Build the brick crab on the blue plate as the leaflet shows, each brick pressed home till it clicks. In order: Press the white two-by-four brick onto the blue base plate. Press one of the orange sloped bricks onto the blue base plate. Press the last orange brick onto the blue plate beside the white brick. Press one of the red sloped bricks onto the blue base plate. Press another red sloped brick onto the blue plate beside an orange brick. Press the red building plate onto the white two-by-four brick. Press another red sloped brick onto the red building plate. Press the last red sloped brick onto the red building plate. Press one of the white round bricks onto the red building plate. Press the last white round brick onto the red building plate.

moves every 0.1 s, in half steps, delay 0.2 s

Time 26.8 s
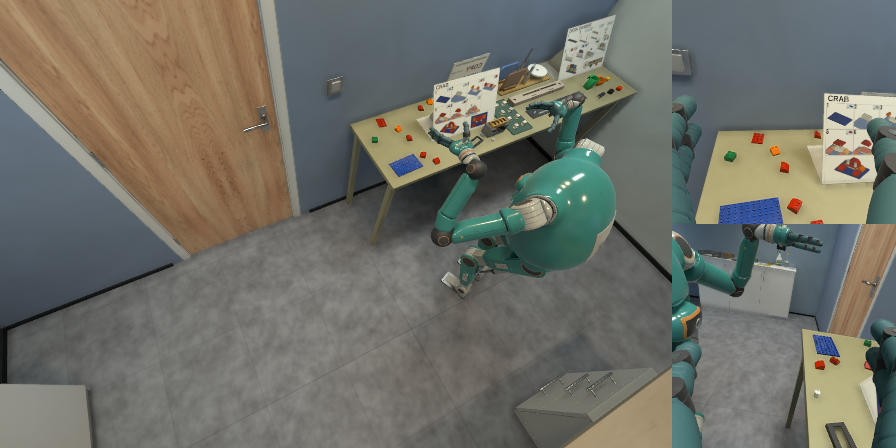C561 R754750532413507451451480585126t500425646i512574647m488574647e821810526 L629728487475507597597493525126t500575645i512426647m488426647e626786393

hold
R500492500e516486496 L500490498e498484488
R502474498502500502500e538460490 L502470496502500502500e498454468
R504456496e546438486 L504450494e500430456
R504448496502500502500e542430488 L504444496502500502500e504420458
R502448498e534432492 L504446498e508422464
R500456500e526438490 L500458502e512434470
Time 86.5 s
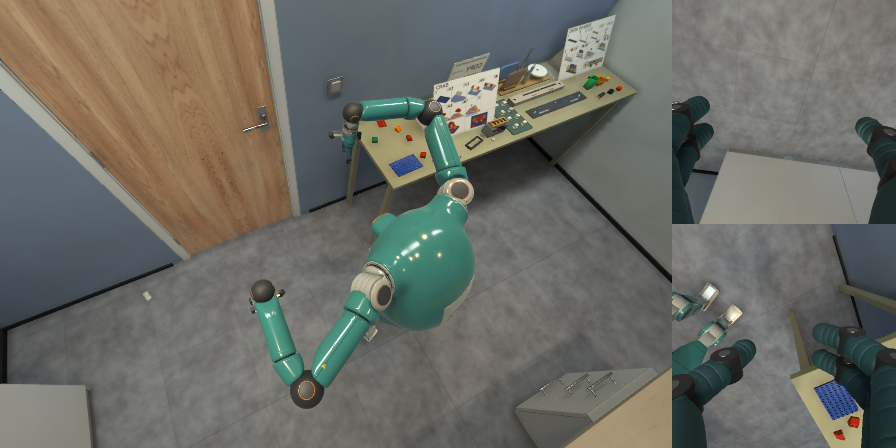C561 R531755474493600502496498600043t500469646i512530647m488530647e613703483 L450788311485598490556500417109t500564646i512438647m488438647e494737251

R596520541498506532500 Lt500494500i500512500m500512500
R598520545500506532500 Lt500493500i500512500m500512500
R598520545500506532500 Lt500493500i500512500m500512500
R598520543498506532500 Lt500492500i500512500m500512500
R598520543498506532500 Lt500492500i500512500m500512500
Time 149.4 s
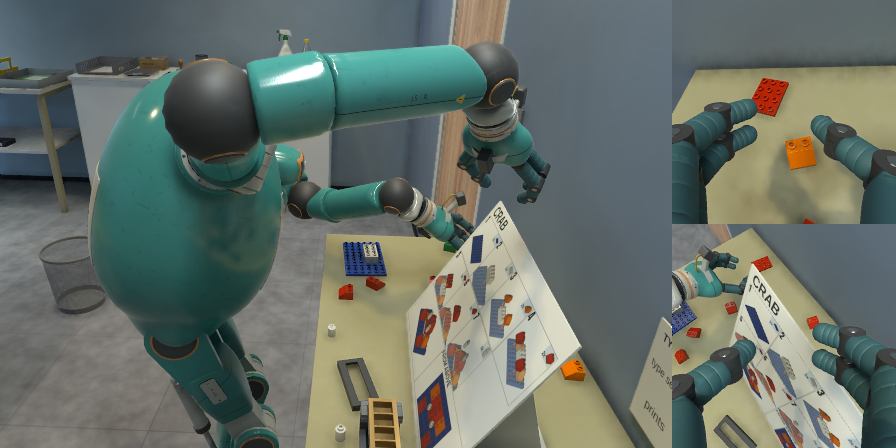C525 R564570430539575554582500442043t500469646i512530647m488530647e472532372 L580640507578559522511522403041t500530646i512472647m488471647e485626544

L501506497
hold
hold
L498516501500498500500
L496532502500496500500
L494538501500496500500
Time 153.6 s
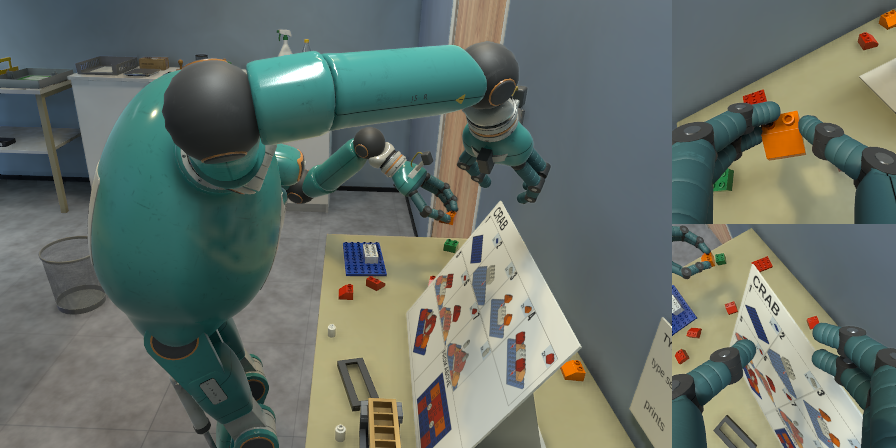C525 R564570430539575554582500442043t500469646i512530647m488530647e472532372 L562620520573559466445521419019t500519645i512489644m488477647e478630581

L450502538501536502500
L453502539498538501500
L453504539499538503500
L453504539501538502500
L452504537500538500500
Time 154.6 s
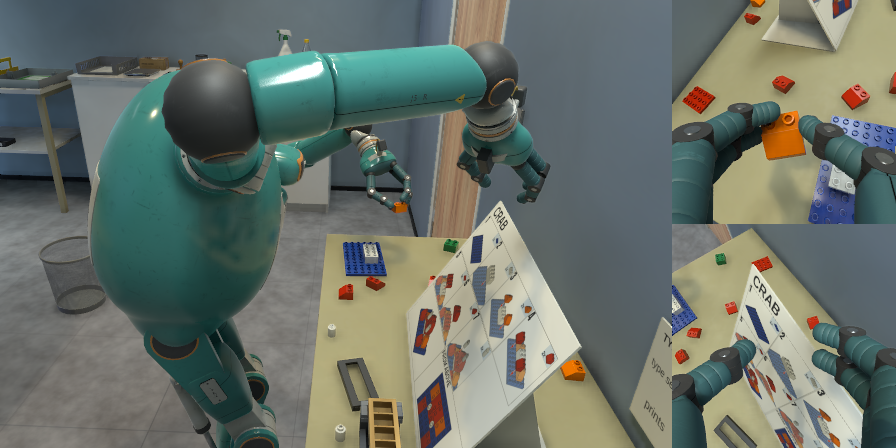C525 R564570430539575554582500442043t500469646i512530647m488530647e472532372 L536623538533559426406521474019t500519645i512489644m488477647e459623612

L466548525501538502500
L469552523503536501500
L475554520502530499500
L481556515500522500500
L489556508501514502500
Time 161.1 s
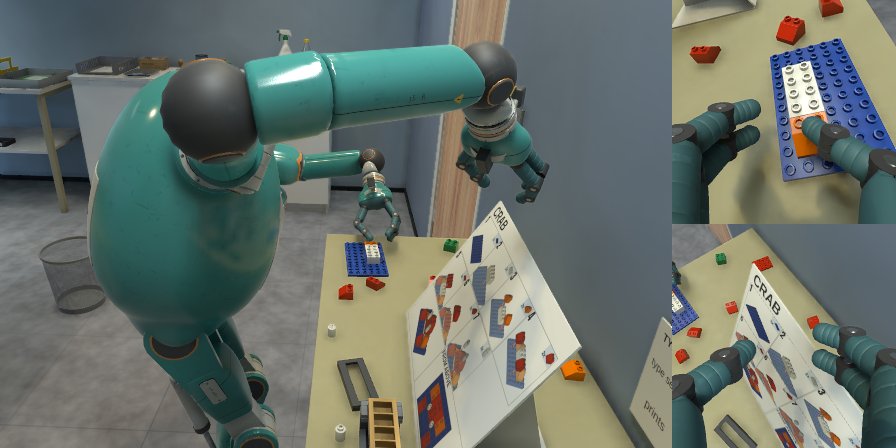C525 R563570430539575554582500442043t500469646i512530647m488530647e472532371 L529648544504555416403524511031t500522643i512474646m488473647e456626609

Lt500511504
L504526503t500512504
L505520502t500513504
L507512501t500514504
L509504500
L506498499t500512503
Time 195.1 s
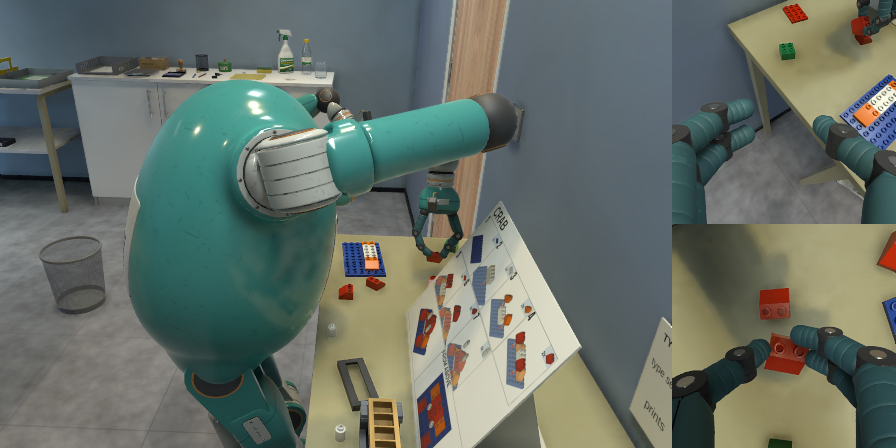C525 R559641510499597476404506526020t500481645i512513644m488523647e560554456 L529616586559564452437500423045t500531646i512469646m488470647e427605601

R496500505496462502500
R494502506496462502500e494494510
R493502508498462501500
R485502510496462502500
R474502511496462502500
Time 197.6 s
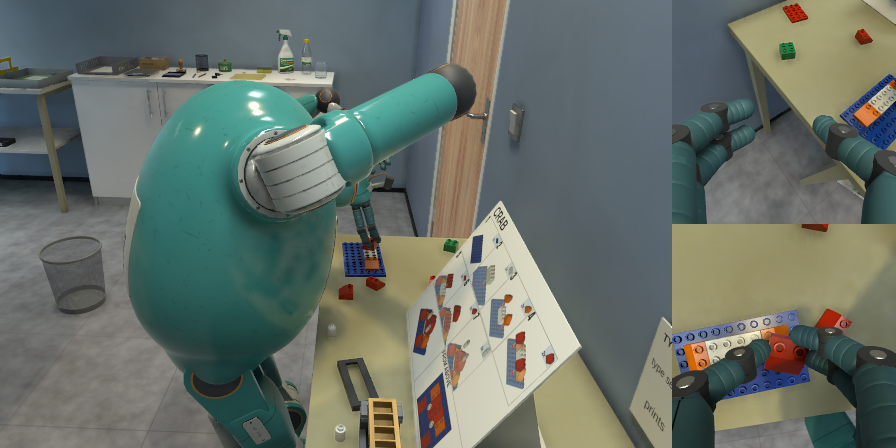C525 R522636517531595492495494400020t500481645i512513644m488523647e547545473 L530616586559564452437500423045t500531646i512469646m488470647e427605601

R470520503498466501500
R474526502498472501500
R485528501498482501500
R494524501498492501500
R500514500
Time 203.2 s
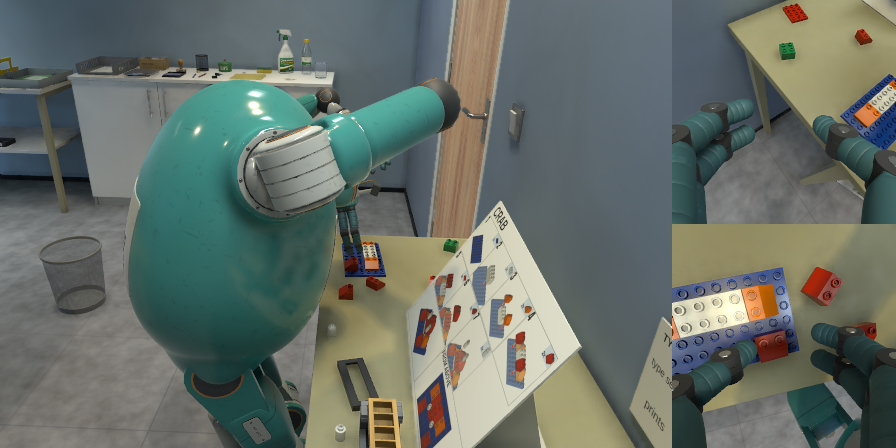C525 R514640516519595474481478405042t500470645i512529646m488529647e543553479 L529616586559564452437500423045t500531646i512469646m488470647e427605601

R503494494491536500500
R502494495491536500500
R501496493489536501500
R502496495488536499500
R503496494488536499500
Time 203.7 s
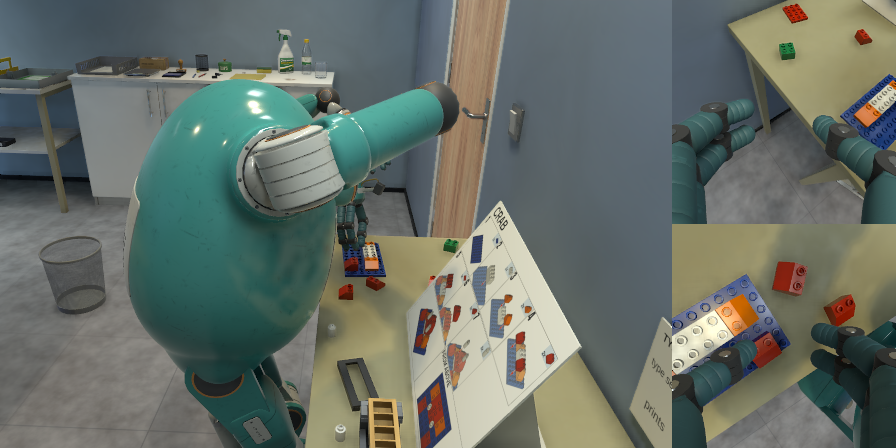C525 R514639514508592461450469419042t500470645i512529646m488529647e543555479 L529616586559564452437500423045t500531646i512469646m488470647e426605601

R502498492490536498500e504504498
R502498492490536498500
R501498493488536499500
R501498493489532501500
R502500495494520501500
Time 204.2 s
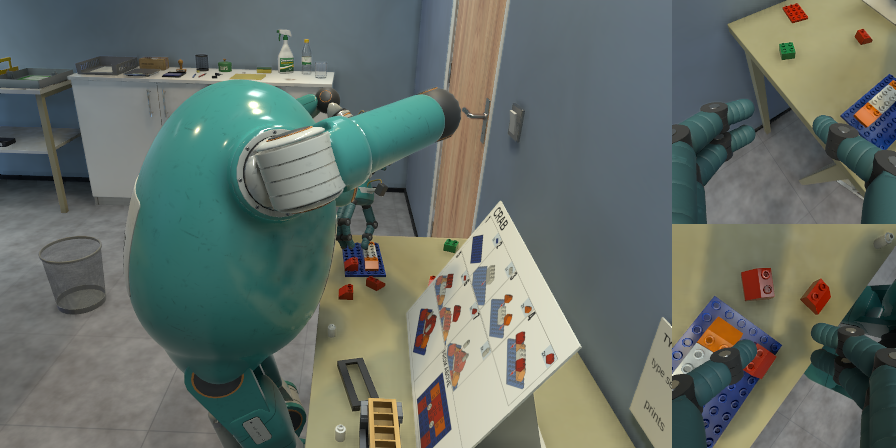C525 R514638512493587451426462444042t500470645i512529646m488529647e545558478 L529616586559564452437500423045t500531646i512469646m488470647e426605601

hold
hold
hold
R500498496495514498500
R501498493490530498500e506502494
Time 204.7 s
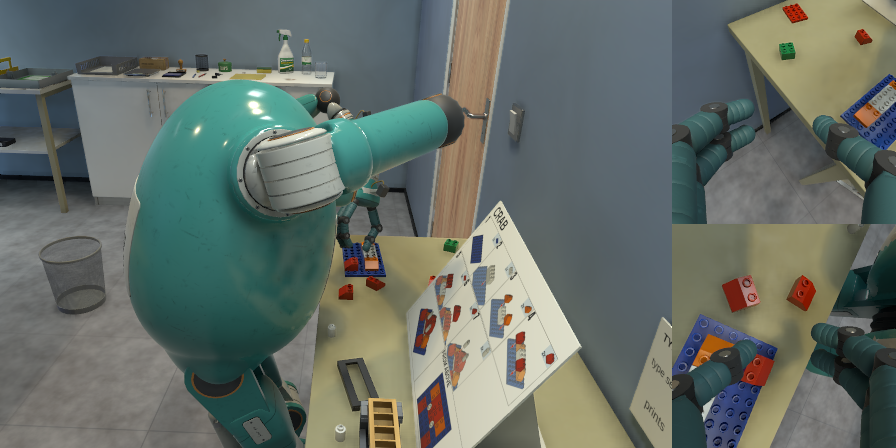C525 R514637511486585449420460455042t500470645i512529646m488529647e546559477 L529616586559564452437500423045t500531646i512469646m488470647e427605601

R502500490490536498500
R502500490490536498500
R501500488488536499500
R501500488488536499500
R501502488488534499500e514502484
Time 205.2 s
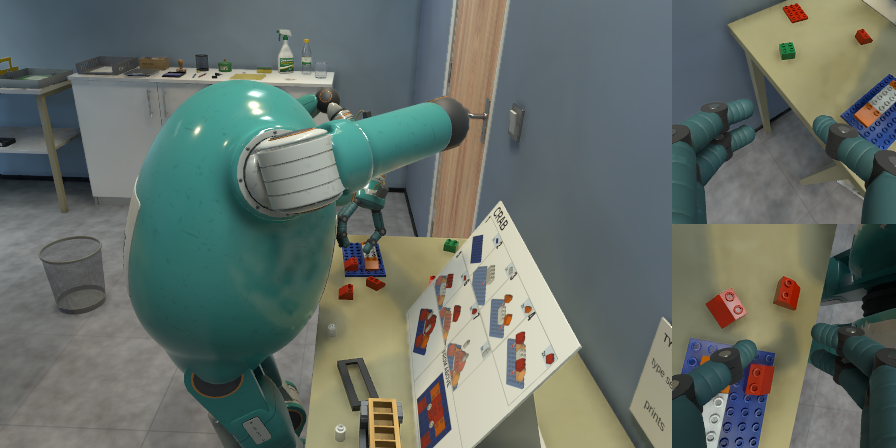C525 R514637509473580447411458482042t500470645i512529646m488529647e549561474 L529616586559564452437500423045t500531646i512469646m488470647e427605601

R500502487488534499500
R500500487488536499500
R499502485490536498500
R498502483489536497500
R498502483489536497500e521494471
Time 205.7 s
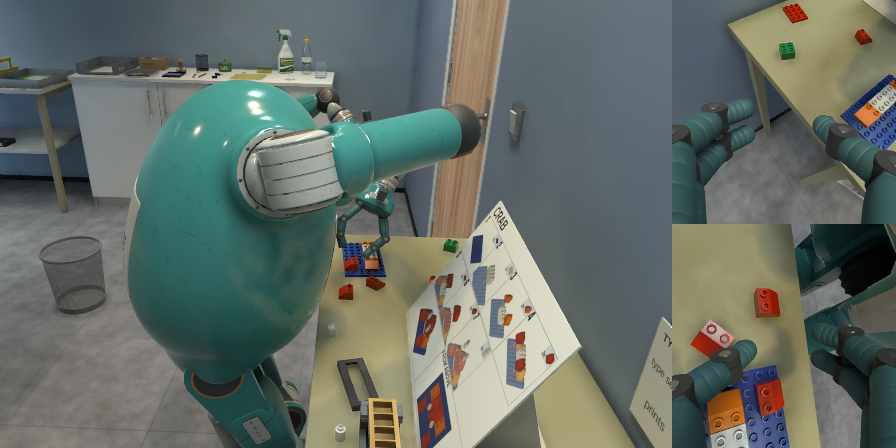C525 R513637506456575450411459517042t500470645i512529646m488529647e554562468 L529616586559564452437500423045t500531646i512469646m488470647e427605601

R497504481490536498500e522492468
R496504480492536498500
R497504477492536498500
R496506475493536495500
R493508474493536495500
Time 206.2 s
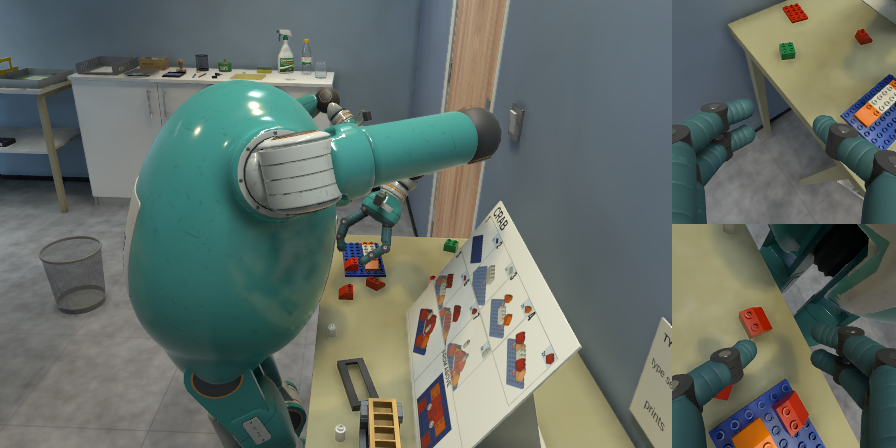C525 R512638501443572461421464550042t500470645i512529646m488529647e560560458 L529616586559564452437500423045t500531646i512469646m488470647e427605601

R493506474494536494500e518482457
R494506476494536494500e515478456
R495506478496536493500e513478457
R494506480495536496500e512482459
R497504486494536494500
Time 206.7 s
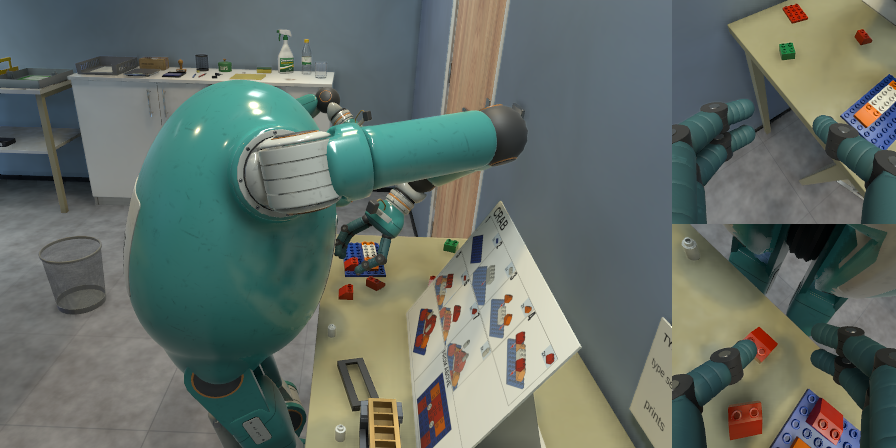C525 R511640495436573477441472576042t500470645i512529646m488529647e565556446 L529616586559564452437500423045t500531646i512469646m488470647e426605601

R498502492493536495500
R499500494493534495500
R498500492494532497500
R497500490494528497500
R496502488495520498500e506498477
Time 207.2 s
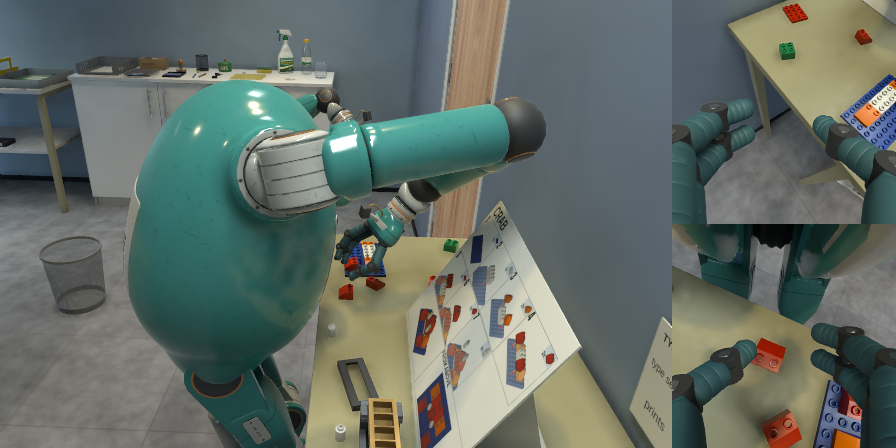C525 R510641492435576494468480593042t500470645i512529646m488529647e567551438 L529616586559564452437500423045t500531646i512469646m488470647e427605601

R495502487497512499500e506506477
R497502490497506499500e503506485
Re500500496
R500502500500500500500
hold
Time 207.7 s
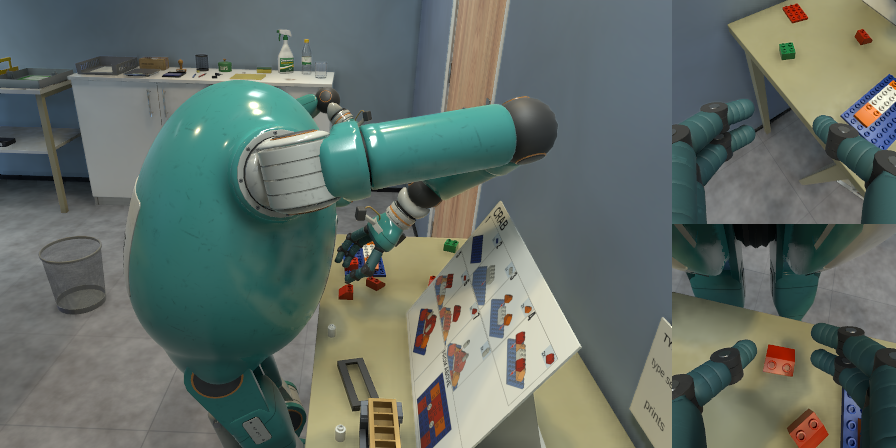C525 R509641490436577501481484597042t500470645i512529646m488529647e568551434 L530616586559564452437500423045t500531646i512469646m488470647e427605601

R501504502
R501522502
R501544502500502500500
R501546502e501532511
R501536502e501522511
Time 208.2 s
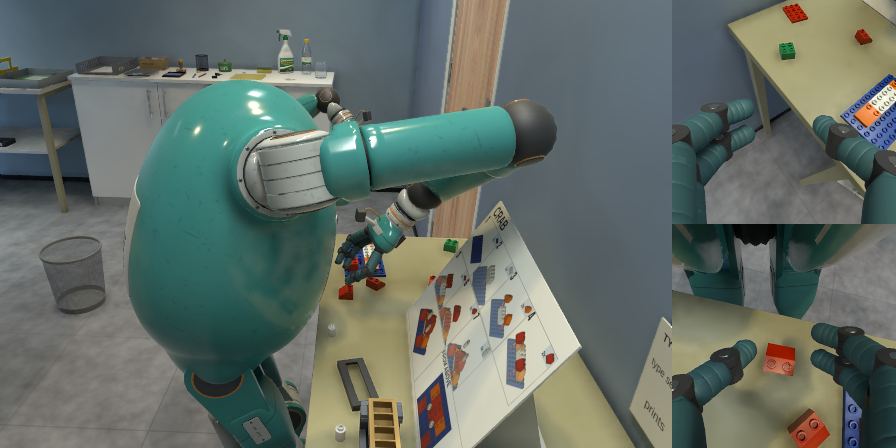C525 R509644490436577501481483597042t500470645i512529646m488529647e568555434 L529616586559564452437500423045t500531646i512469646m488470647e427605601

R500524500502500499500e499516507
R500518500e500512504
R500508500
hold
hold
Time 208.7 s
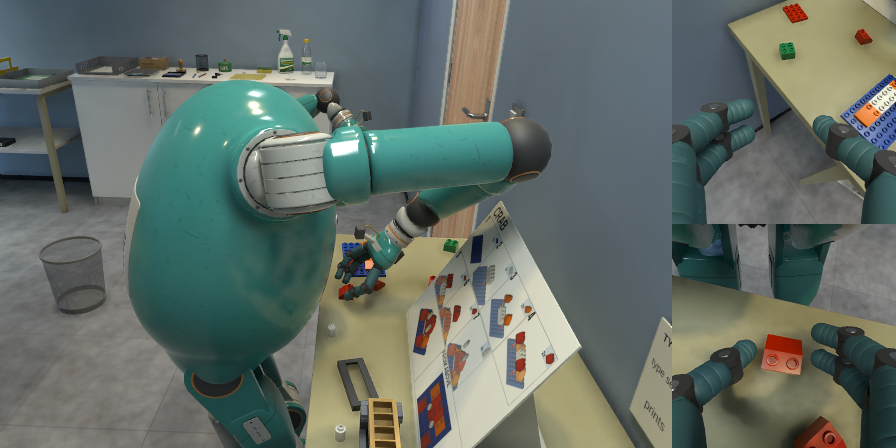C525 R509652490436577502482483597042t500470645i512529646m488529647e568559436 L529616586559564452437500423045t500531646i512469646m488470647e427605601

hold
R502500499t500503500i500496500m500496500
R502498499498500501500t500502500i500498500m500497500
Rt500507499i500494499m500494499
R500500500t500506500i500495500m500495500
Rt500504500m500495500
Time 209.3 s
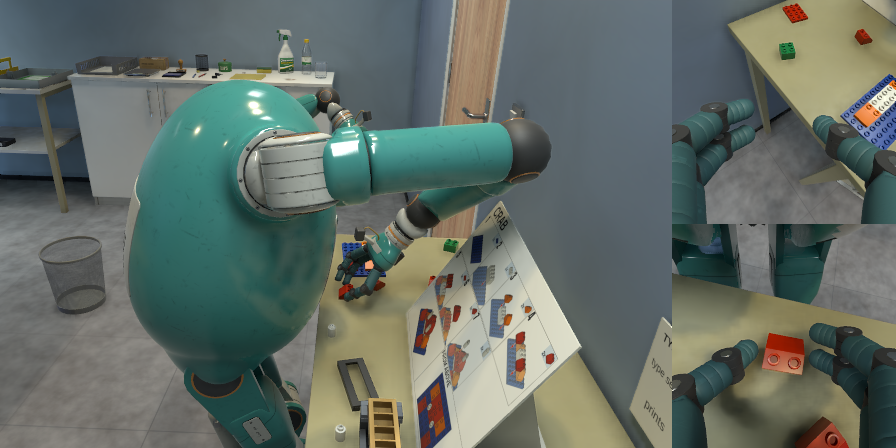C525 R509652490436576501482483597037t500472645i512526646m488526647e568559436 L529616586559564452437500423045t500531646i512469646m488470647e427605601

Rt500503501i500496501m500495500
Rt500504501i500496501m500499500
Rt500502499i500498499m500497499
Rt500508497i500495498m500493498
Rt500512495i500492496m500488496
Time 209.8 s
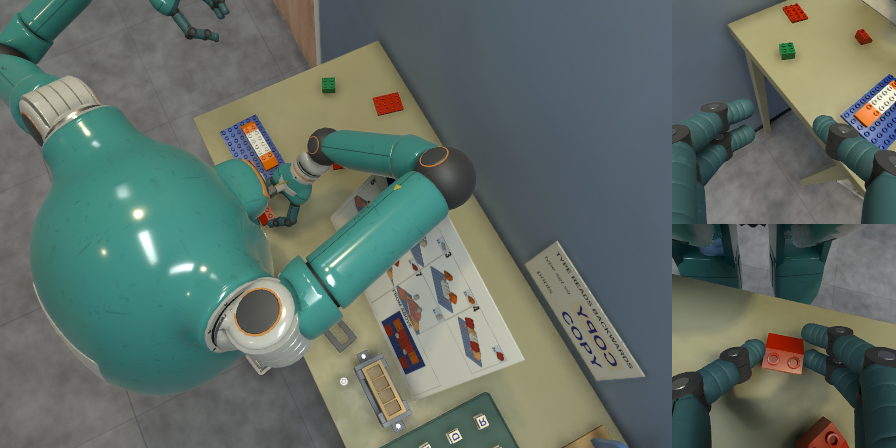C572 R464777349443576471439483577027t500478646i512520647m488522647e542684329 L437741443575564485481500402045t500531646i512469646m488470647e339730408

Rt500513495i500492497m500487496
Rt500512496i500493498m500485496
R500494500m500484495
R500488502
R496476508i500498500m500482495
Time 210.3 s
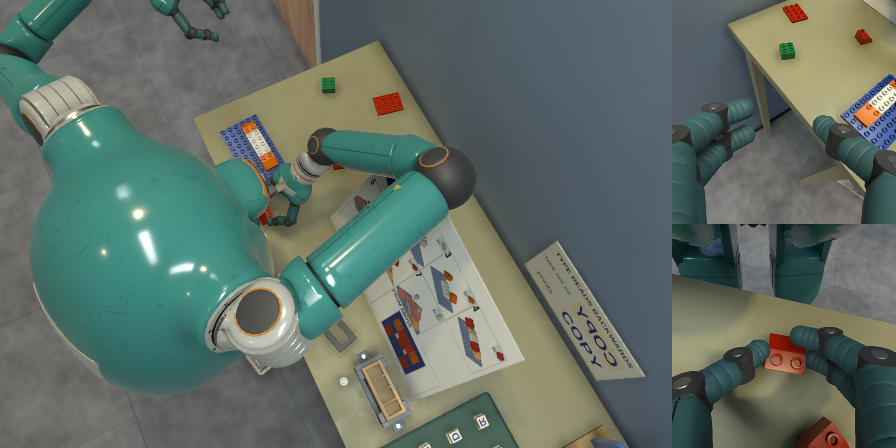C572 R464777349443576471439483577019t500481644i512511643m488523647e542684329 L437741443575564485481500402045t500531646i512469646m488470647e339730408

R492464518t500511496
R480452542500498500500
R470446568e464476536
R460452586500496500500t500510497i500501500m500483494e456496544
R456464594500496500500t500509497m500484495e454522548
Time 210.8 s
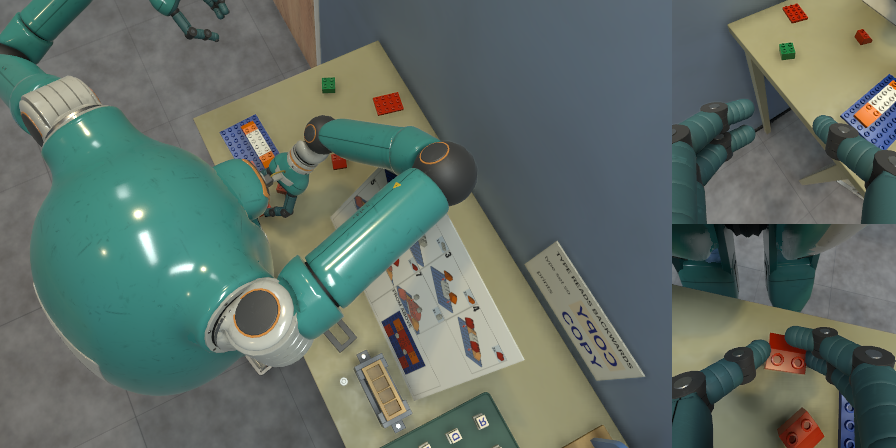C572 R461768356443576470438483577018t500481644i512509643m488523648e538679333 L437741443575564485481500402045t500531646i512469646m488470647e339730408

R456482594500496500500i500502501
R456492596500496500500t500509498e438546552
R454496598t500508498
R452504592m500485495
R460520574502500500500i500501500m500487496
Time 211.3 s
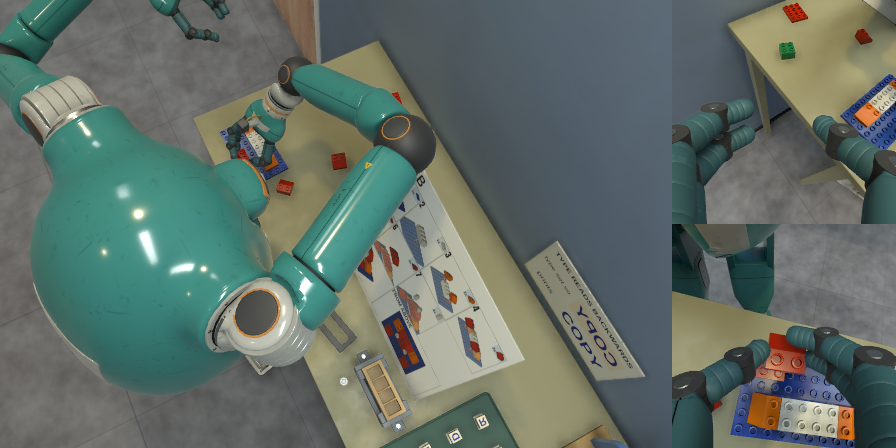C572 R450761381444576468435484574019t500481645i512510644m488523647e521688346 L437741443575564485481500402045t500531646i512469646m488470647e339730408

R474532552t500507498i500502501m500488497
R488532528t500506498
R496524512i500502501m500489497
R500514504t500505498i500502500
hold
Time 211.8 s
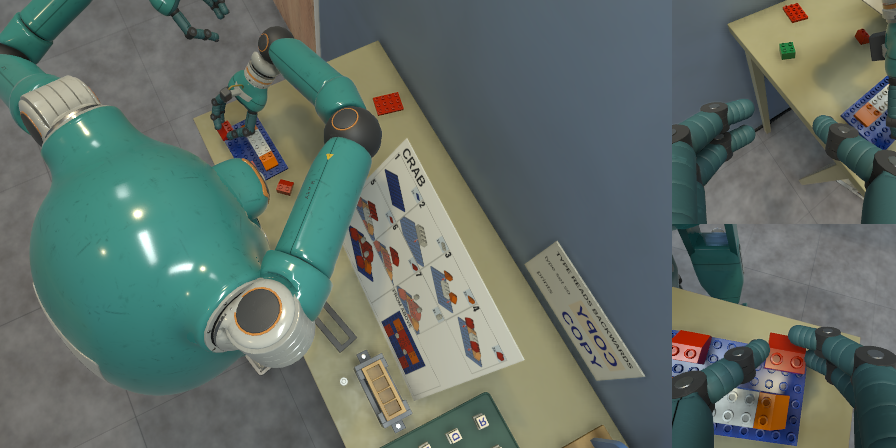C572 R442767395444576468435483574020t500480645i512512645m488523648e508697353 L437741443575564485481500402045t500531646i512469646m488470647e339730408

hold
Rt500506498m500488496
R500502500t500508497i500498499m500486495
R502510498502500500500t500509497
R502520498504502502500t500510497i500497499m500486495e510504496
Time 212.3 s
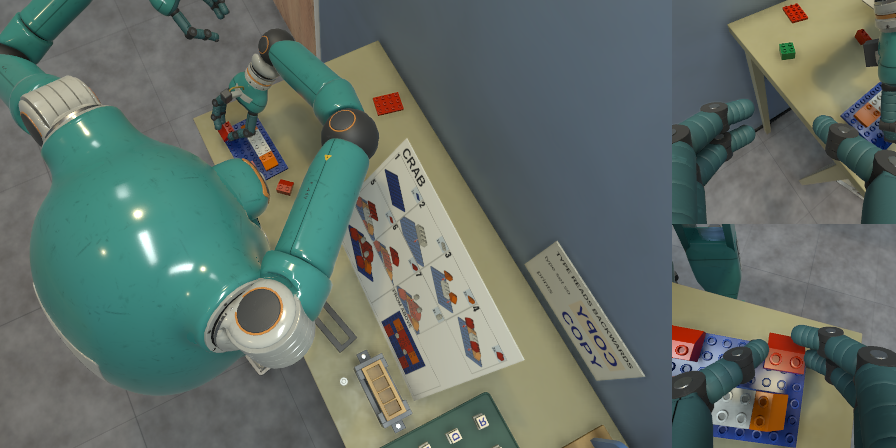C572 R442768396444576468435483574021t500480645i512513644m488522647e508698353 L437741443575564485481500402045t500531646i512469646m488470647e339730408

R504524498506502504500m500485495
R504522498506502504500
R504516500
R502510500m500486495
hold
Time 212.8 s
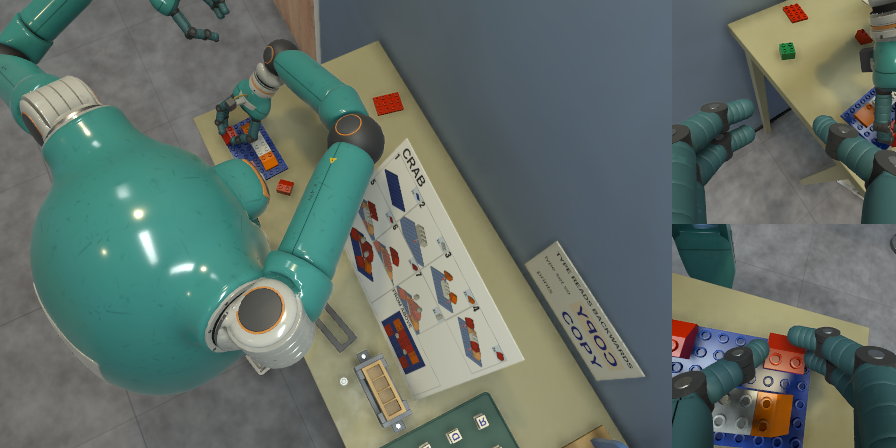C572 R443773395442576472437479574019t500480645i512511644m488522647e510700351 L437741443575564485481500402045t500531646i512469646m488470647e339730408

R500502500t500508498i500501501m500487496
hold
hold
Ri500501500m500488496
Rt500507498m500489497
Rt500506498i500502500
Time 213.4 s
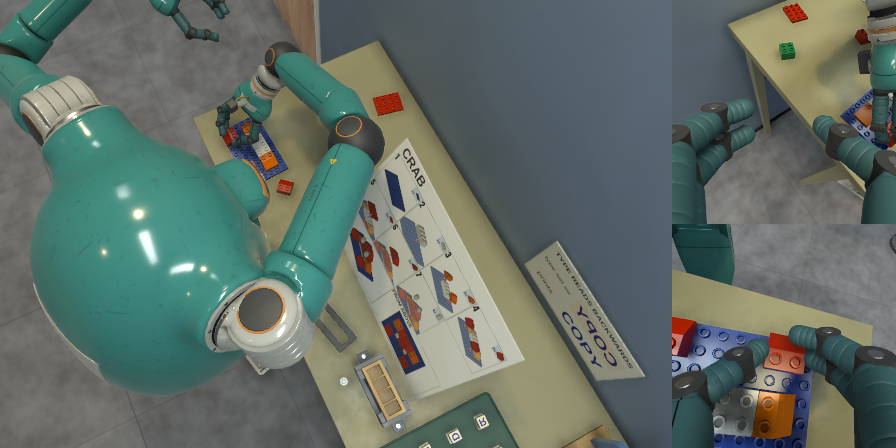C572 R443774395442576472437479574020t500480645i512512644m488522647e510701351 L437741443575564485481500402045t500531646i512469646m488470647e339730408

R500500502498496500500t500505498i500502501m500490497
R502502502496494500500m500489497
Rt500506498m500488496
R500502500t500508497i500499499
R500502500i500498499m500487496
R500504500t500509497
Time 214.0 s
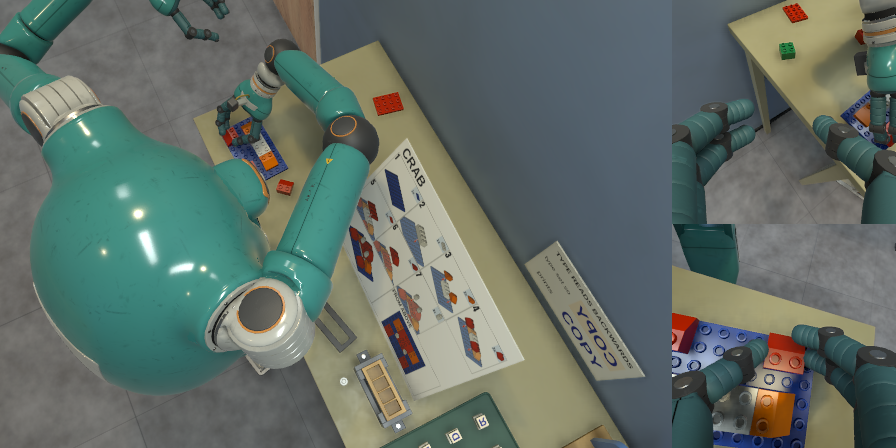C572 R443774396442576469435480573021t500479645i512514645m488522647e508702352 L437741443575564485481500402045t500531646i512469646m488470647e339730408

R500508500t500509497i500498500m500486496
R500510500t500510497
R500514500
R500516500t500509498m500487496
Rt500508498
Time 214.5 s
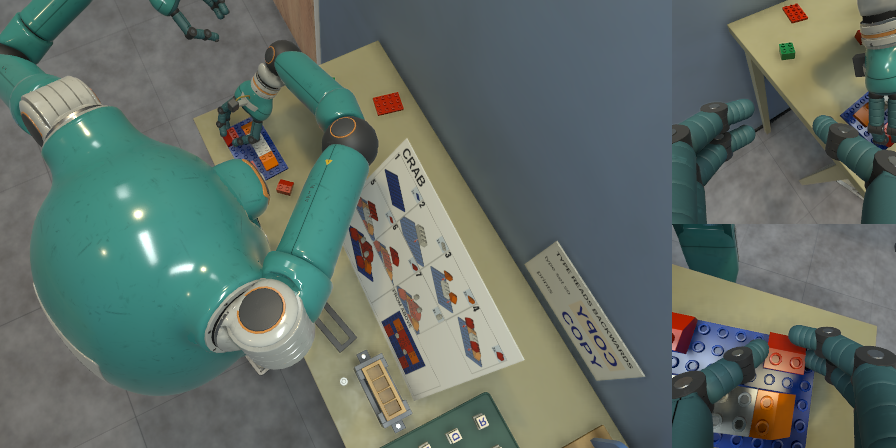C572 R443775396442576469435480573019t500480645i512511644m488522647e508703352 L437741443575564485481500402045t500531646i512469646m488470647e339730408

R498512500t500507498i500501500m500488497
hold
hold
R498508500t500505499m500491498
R498506500t500502500m500497500
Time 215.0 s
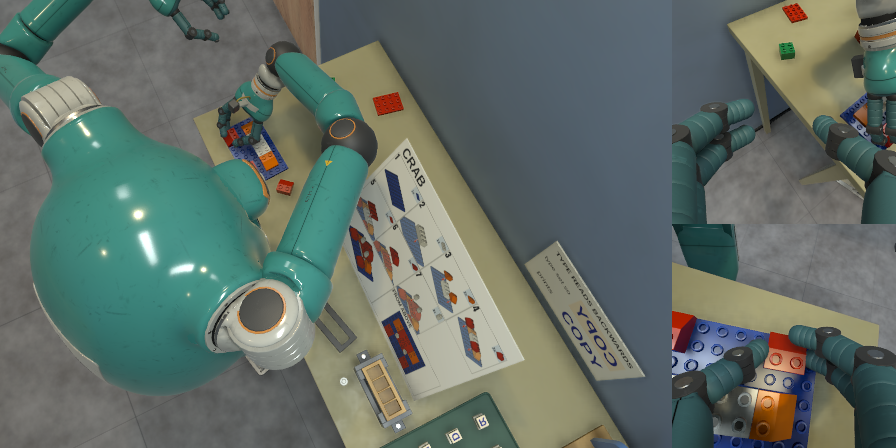C572 R443776396442576469435480573020t500480645i512512644m488522647e508703352 L437741443575564485481500402045t500531646i512469646m488470647e339730408

R498504500t500499500m500501500
R498502500t500498500i500502500m500502500
R498500500t500497500i500504500m500503500
Rt500496500i500505500m500504500
R500498500t500494500i500510501m500504499
R500496500t500496500i500510501m500501499
R500486500i500508502
R500478500m500499500
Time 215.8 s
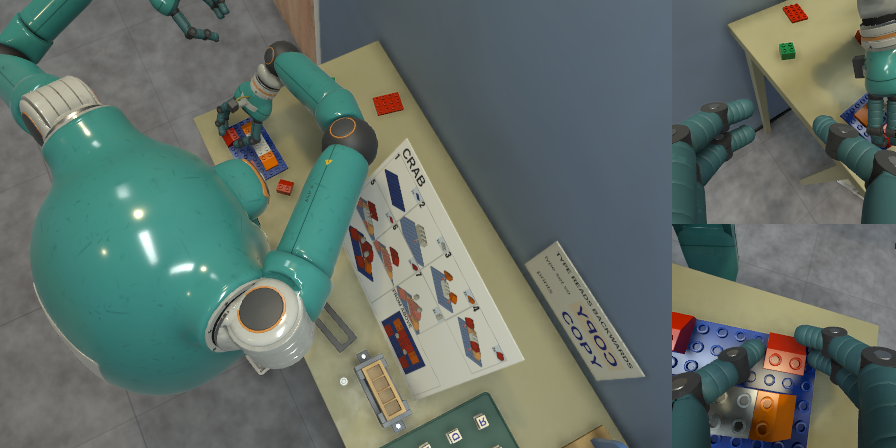C572 R443776396442576469435480573032t500474645i512519645m488527647e508703352 L437741443575564485481500402045t500531646i512469646m488470647e339730408

R500472500i500503501e504476500
R500474500e502476502
R492482510
R484492520
R480498526
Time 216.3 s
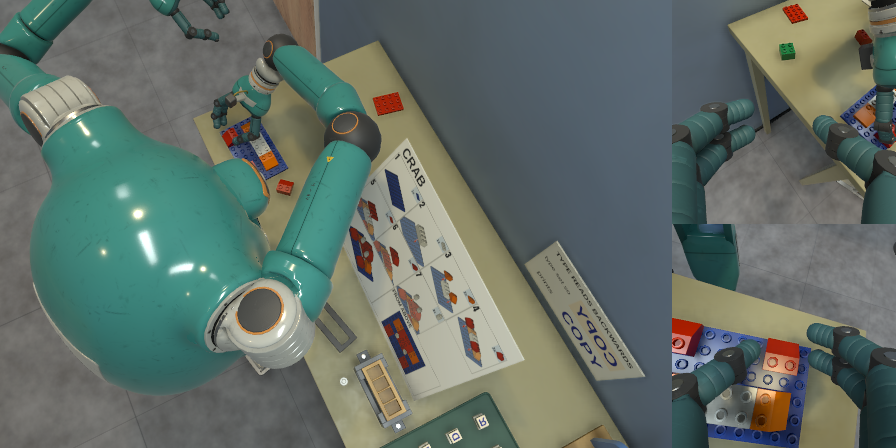C572 R443769396443576469435480573036t500473645i512526646m488526646e508698352 L437741443575564485481500402045t500531646i512469646m488470647e339730408

R480506522
R486514514e474524504
R496518506e488526500
R500516500
R500508500
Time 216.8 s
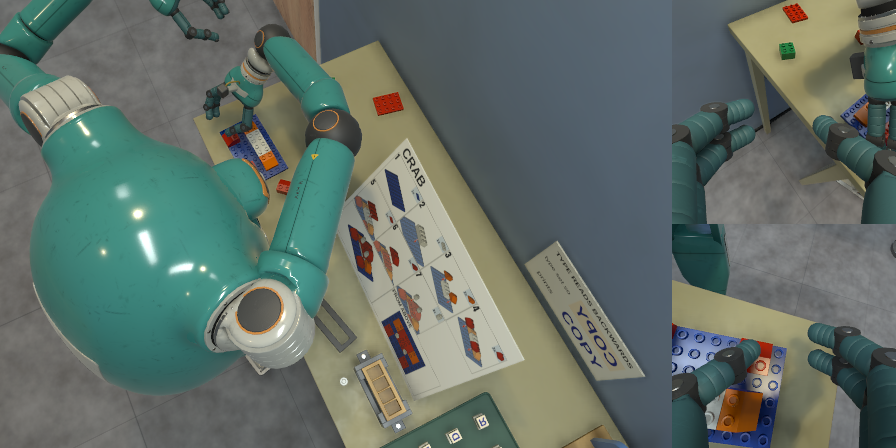C572 R438771401442576469435480573036t500473645i512526647m488526646e500703354 L437741443575564485481500402045t500531646i512469646m488470647e339730408

R500508500
R500512500
R500514500
R502514500
Rt500497501
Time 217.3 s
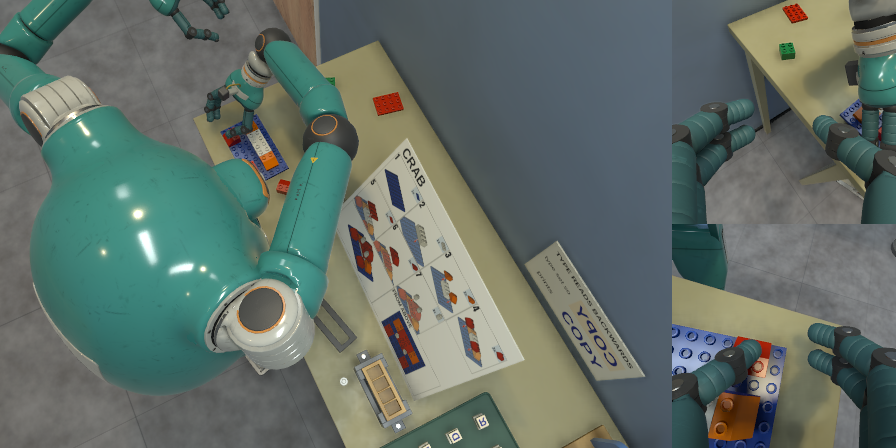C572 R438773401442575469435480573035t500474645i512526647m488526646e499705354 L437741443575564485481500402045t500531646i512469646m488470647e339730408

R502512502t500496502
hold
Rt500495502
Rt500494502
R504514504
R504518504t500493503
R506520504t500493503
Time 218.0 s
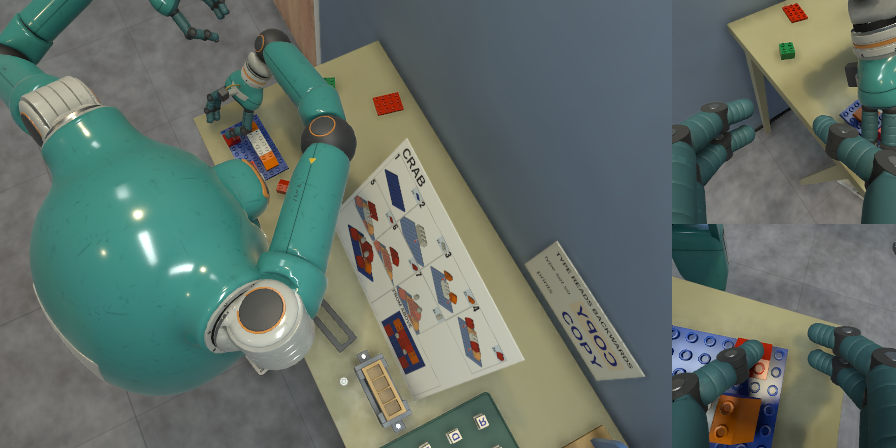C572 R438773401442575468435481573034t500475644i512526647m488526646e499705354 L437741443575564485481500402045t500531646i512469646m488470647e339730408

R508522504t500492503
Rt500491502
hold
Rt500501499
Rt500504498
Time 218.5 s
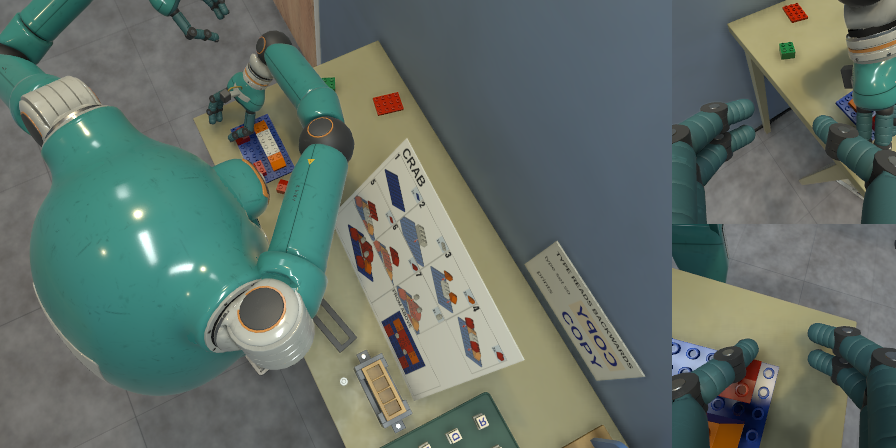C572 R439777401443576469435481573041t500468647i512526647m488526646e498707354 L437741443575564485481500402045t500531646i512469646m488470647e339730408

Rt500505498
R500490500t500503499
R500478500
R500464500
R500452500
